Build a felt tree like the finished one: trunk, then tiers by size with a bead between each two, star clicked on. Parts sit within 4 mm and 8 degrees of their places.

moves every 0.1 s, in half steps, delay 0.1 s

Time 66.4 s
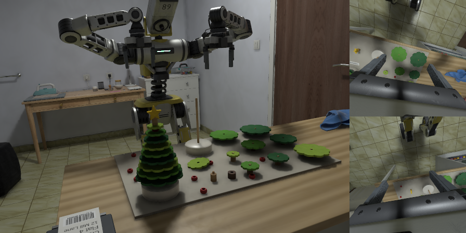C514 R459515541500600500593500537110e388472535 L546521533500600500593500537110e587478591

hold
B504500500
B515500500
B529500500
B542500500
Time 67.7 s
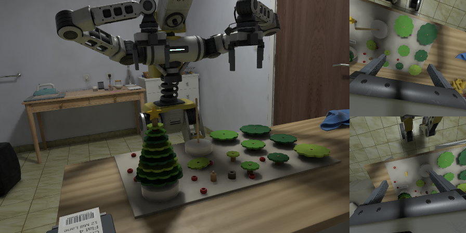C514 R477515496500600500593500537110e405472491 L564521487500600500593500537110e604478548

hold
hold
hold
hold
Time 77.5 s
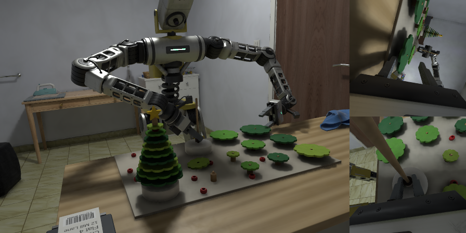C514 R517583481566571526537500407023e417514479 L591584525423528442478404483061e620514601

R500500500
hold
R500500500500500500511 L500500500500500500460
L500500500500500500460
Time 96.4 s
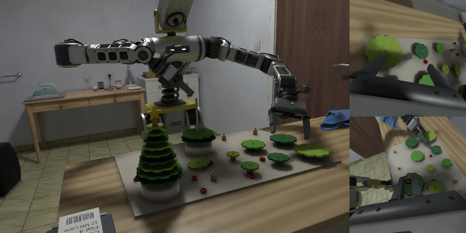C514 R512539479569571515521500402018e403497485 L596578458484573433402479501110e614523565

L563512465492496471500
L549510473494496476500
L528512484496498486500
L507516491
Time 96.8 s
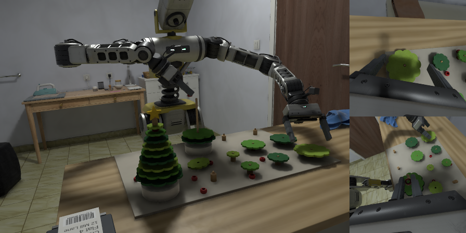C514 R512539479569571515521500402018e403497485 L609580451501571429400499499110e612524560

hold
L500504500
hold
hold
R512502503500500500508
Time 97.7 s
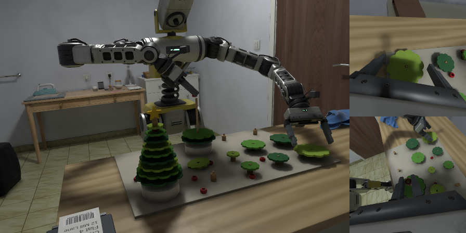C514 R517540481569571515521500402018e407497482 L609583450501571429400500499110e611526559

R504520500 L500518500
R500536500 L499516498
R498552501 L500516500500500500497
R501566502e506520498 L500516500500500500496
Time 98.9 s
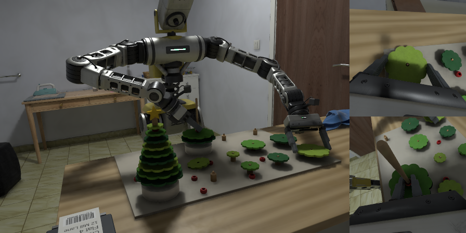C514 R518573481569571515521500402020e412511481 L609589450500570429400500499100e609528558

L500494500500500500497
L500488500
R497498499 L500480500
R497488499 L491464504500504500500
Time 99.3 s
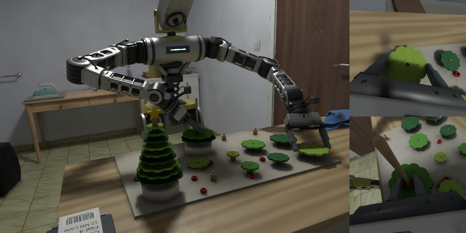C514 R518574481569571515521500402029e412511481 L609587450500571429400500499098e610528558

R493478499 L478450509500510500497e519472514
R467478490500502500500 L455448521500522500496
R439484474 L431454531502532499508
R426498449500508500500 L420456536502536499500
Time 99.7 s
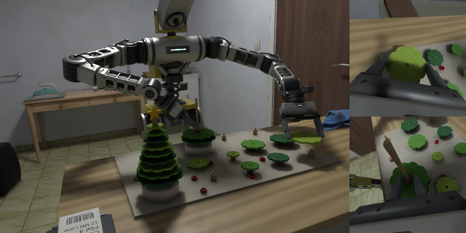C514 R513570479569571514520500402029e408510482 L602577454492571430401500511095e613523561

R428512428500514500500 L422456535501536502508
R429520419500516500500 L422458535501536502500
R428520417500516500500 L422458535500536500500
R428520417500516500500 L422456535500536500500
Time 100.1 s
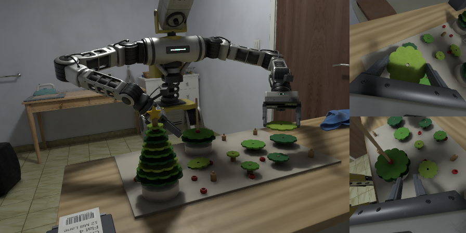C514 R497573463570571507510500401029e398509489 L584568462474571435407500537094e616519566

R429522419500516500500e488502512 L422456535501536502500
R429522419500516500500e492500508 L422458537501536502500
R428520417498516501500 L423456539500536500508
R428520417498516501500 L423456539500536500500
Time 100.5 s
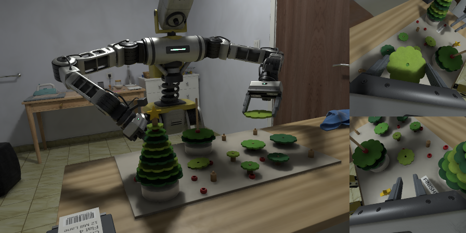C514 R481577445571571499498500400029e395510493 L567558470457571444421500561094e617516567

R432520420500514500500 L422458537501536502500
R441516432500512500500 L422458537501536502500
R457514449500510500500 L423456539500536500500
R478516473 L426456540500536500500
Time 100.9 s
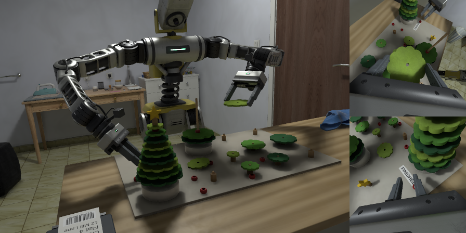C514 R467581429570570492488501401029e396513492 L550549478443571458440500580093e617514564

R494518492 L427458537500534500500
R503512501498502501500 L440466532500530500508e489488468
L454474524501522502500e492488475
L469492513501512502500
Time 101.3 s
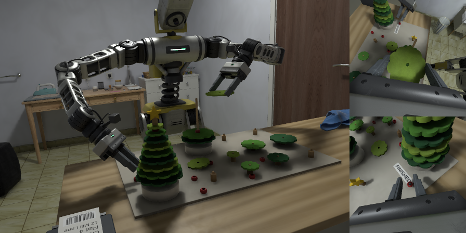C514 R465584427570570490486500401029e397515491 L535540486435571473461500592092e615512558

L482508503
hold
hold
hold
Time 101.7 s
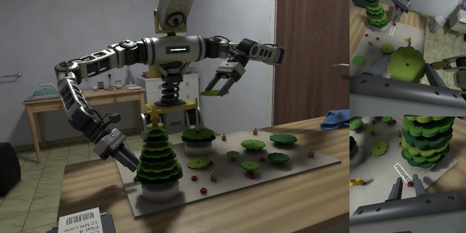C514 R465584427570571490486500401029e397515491 L532541487434571475464500593092e614512555

R500500500500500500497 L479502492
R500502500500500500496 L455502482
R499510498 L437502475
R499516498 L432502472
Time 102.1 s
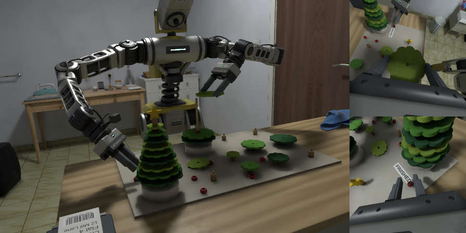C514 R465584427570571490486500401029e397515491 L525541484434571475464500593092e612512551

R500518500 L442502477
R500520500 L459502485
R501518502 L479510492
R501518502 L495522498
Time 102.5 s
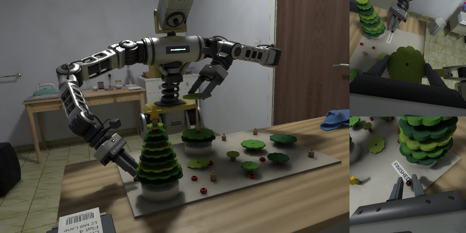C514 R465588427570571490486500401025e399517491 L514542480434571475464500593092e604513541

R500518500 L501544502
R499518498500500500497 L501566502
R500512500 L500586500
R500508500500500500497 L500596500
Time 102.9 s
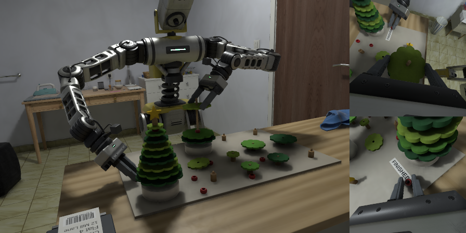C514 R465592427570571490486500401022e400519491 L514553480434571475464500593092e604517542

L500592500
R500502500501500502497 L501580502
L500550500
R500502500500500500500 L498522501500500500518
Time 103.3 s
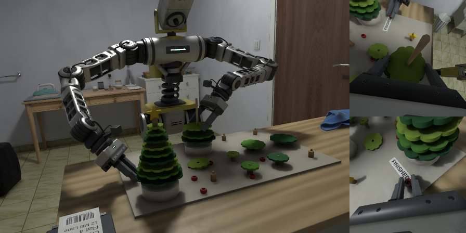C514 R465592427570571490486500401019e400519490 L514572480434571475464500593092e601527544

L498506501
hold
L502498499
hold
R500500500
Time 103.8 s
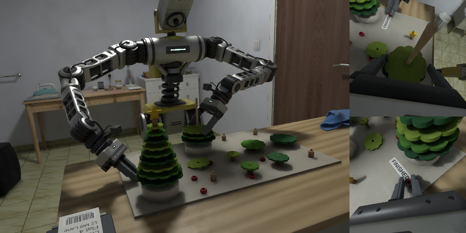C514 R465592427570571490486500401019e400519490 L514573480434571475464500593110e601528545

R500494500
R501474502 L500486500
R507450506500498500500 L505472502e510480498
R522434521500492500500e479460507 L533470510
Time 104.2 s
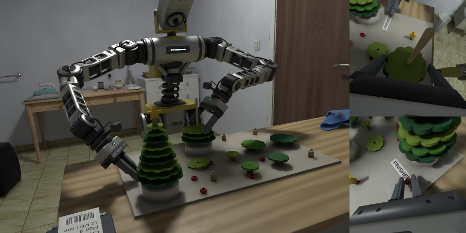C514 R466589428570571490486500401019e399518491 L514571480434571475464500593110e601528545

R537430541500488500500 L562480517500500500497
R549434555500484500500 L587494515500496500500
R556440561502482499500 L597510509500492500497
R556444561502482499500 L601516503500492500500
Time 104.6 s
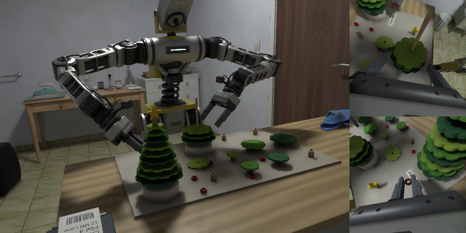C514 R474574437571571497496500400019e395510492 L529568483435571473462500592104e608524552

R556444561500482500500 L604518499500492500500
R557444563500480500500 L604518499500490500500
R557444563500480500500 L602520500502490499500
R557444563500482500500 L602520500500492500500
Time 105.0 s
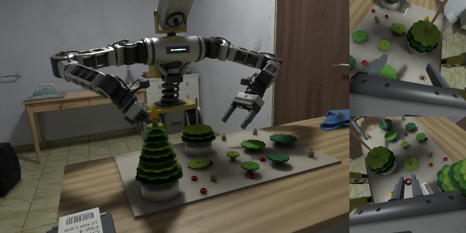C514 R487562451570571507510500401019e394506492 L552572483437571468456500590104e614523565

R557444563502482499500e513482486 L602520500500492500500
R557442563502480499500e518480481 L604518499500490500500
R557444563502480499500e525480476 L604518499500490500500
R557444563500482500500e529484477 L601520498500490500500e504498514
